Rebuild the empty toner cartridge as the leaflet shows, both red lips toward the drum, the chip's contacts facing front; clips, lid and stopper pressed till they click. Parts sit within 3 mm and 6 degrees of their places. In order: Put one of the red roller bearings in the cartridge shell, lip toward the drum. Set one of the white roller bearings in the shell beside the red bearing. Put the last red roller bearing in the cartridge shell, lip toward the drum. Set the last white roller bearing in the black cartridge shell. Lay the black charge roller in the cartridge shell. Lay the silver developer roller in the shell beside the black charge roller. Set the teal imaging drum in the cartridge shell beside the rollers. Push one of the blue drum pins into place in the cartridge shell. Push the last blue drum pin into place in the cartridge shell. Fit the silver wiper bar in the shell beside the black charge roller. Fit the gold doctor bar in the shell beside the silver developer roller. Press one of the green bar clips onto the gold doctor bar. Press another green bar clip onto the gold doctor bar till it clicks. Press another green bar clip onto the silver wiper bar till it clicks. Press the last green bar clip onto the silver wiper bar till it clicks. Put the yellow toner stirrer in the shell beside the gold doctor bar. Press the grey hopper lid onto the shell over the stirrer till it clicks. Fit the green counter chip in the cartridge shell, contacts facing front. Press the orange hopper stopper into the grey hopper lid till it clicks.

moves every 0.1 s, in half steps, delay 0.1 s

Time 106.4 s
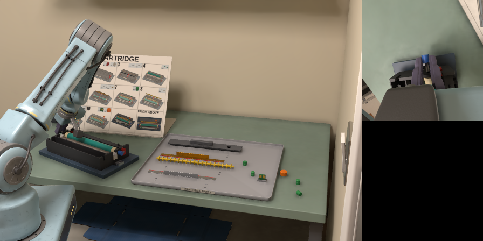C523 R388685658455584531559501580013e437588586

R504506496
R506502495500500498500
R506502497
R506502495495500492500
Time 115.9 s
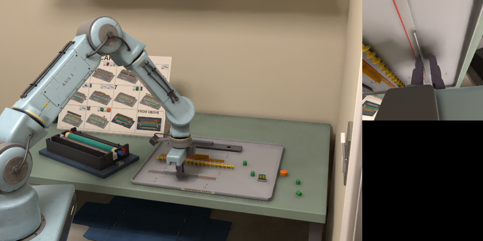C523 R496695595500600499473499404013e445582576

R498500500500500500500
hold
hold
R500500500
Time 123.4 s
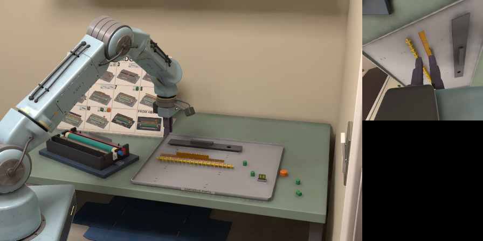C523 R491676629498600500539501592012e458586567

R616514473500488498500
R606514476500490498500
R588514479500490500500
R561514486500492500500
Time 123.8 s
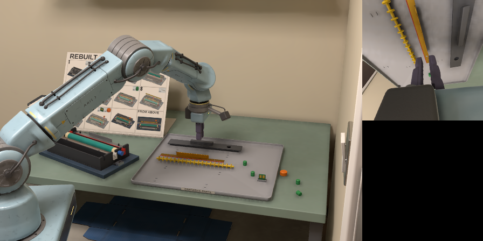C523 R515679623499600500530501595012e468599565

R539516490
R516510496
R504504500
hold
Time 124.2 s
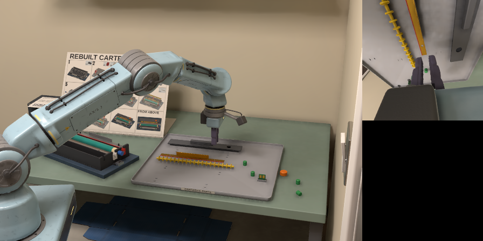C523 R523682621499600500528501596012e471603565

hold
R484506506
R467512511
R449518517
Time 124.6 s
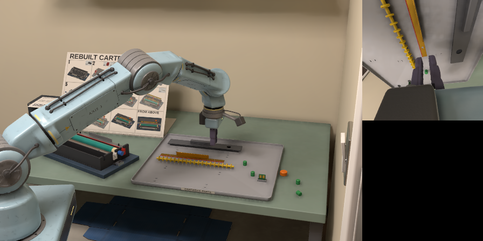C523 R521683622499600500528501596012e470603565

R441524518500498500500
R441526518
R447524515500500498500
R463526512
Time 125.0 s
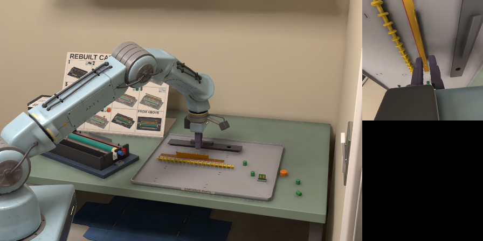C523 R508688626499600499527501596012e467599567

R485528508
R498526504
R501518506
R500508504
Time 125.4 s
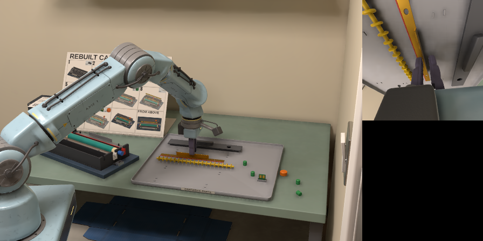C523 R505694628500600499527501596012e466600570

hold
R500500500502500500488
hold
hold
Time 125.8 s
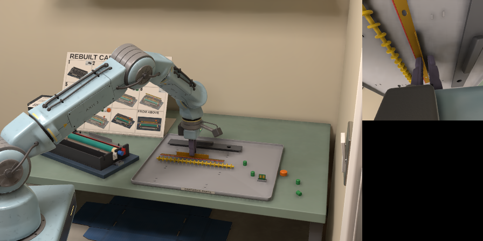C523 R505694628500600500527500596002e466600569

hold
hold
hold
hold
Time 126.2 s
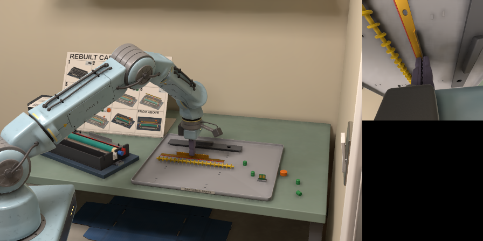C523 R505694628500600500527500596001e466600569

hold
R500478500
R498454498500502500500
R484434498500518500500
R466434499500538502500
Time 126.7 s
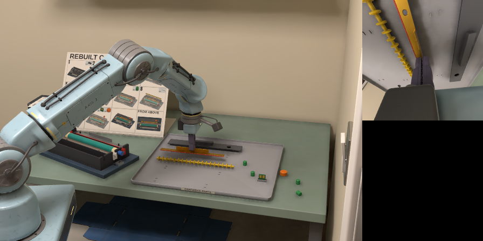C523 R504688628500600500530500596001e465597568

R450446501500552500500
R444464499498562500500
R442478500498566502500
R440484500500568502500e449458513
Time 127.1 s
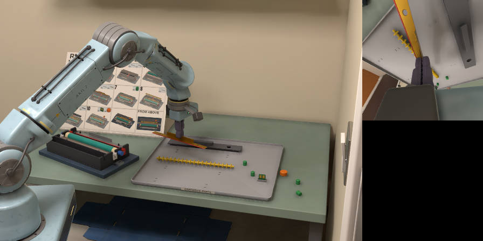C523 R492677628499600500571501571001e454583568

R438486500500568500500
R440490500500566500500
R442494500500566500500
R440494500500568500500
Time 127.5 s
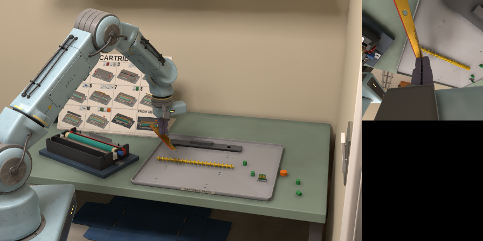C523 R480675628499600500595501532001e445577571

R438492502500568500500
R442494500500566500500
R442494500500566500500
R440494500500568502500
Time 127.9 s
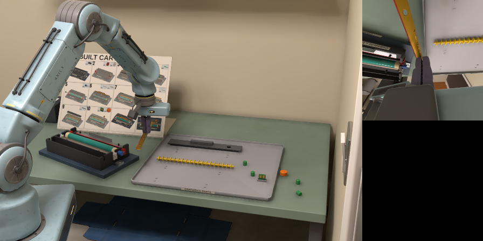C523 R465673628500600500597500474001e431570574

R440494500500566502500
R440494500498568502500
R440494500498566500500
R438496500500568500500
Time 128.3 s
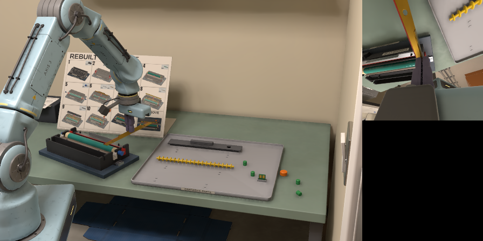C523 R451672627500600500571500430001e419566575

R440494500500566500500
R440494500500568502500e436492508
R440494502500568502500e436492506
R440494502500566500500
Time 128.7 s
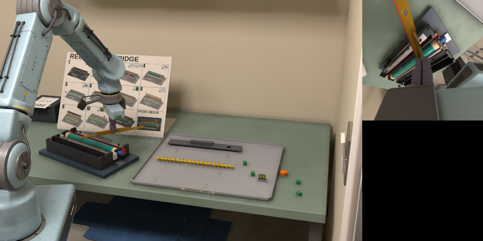C523 R438671628499600500527500404001e405564577

R440496500500568500500
R440500500498566500500
R442504500498566502500
R440508500500566502500
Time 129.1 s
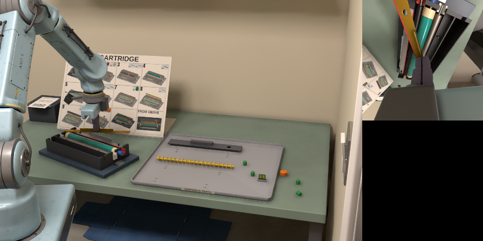C523 R424671627500600499476499403001e392563577

R446516499500560500500
R456526500500548500500
R472534501500532500500
R488532499500516500500
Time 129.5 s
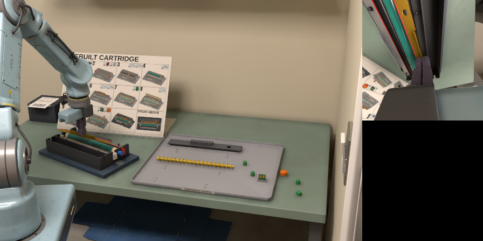C523 R415675627500600499444499417001e384565579

R496520500
R500508500
hold
hold
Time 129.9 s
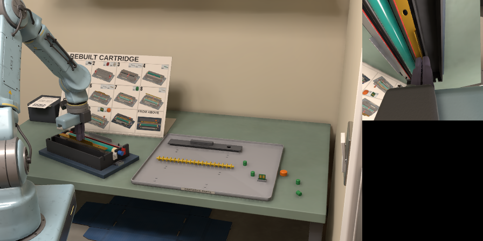C523 R414679627500600499441499419001e383567581

hold
R498500498
R498502498
R498504498
R498506500
R500508500
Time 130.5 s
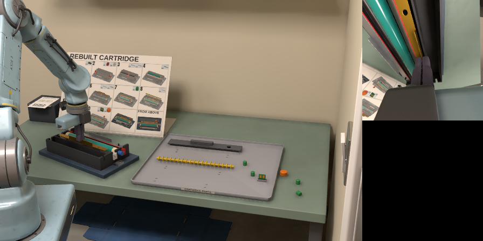C523 R414679627500600499441499419001e383567581

R500510500
R500510500
R500510500
R500506500
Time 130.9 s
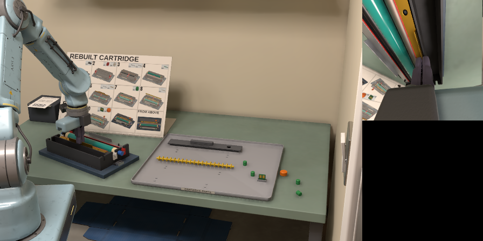C523 R414682627500600500441499419001e383568583

hold
hold
R500500500500500500510
hold
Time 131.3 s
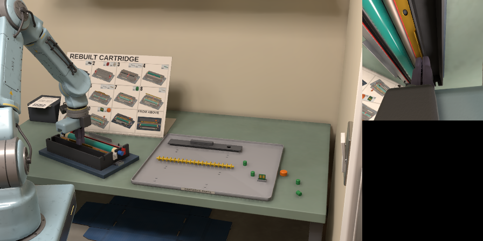C523 R414682627500600499441499419001e383569583

hold
hold
hold
R500500500500500500492
hold
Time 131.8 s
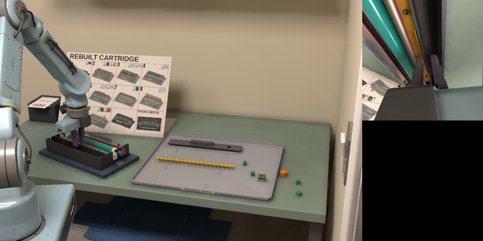C523 R414682627500600499441499419016e383569583

hold
hold
hold
R500486502
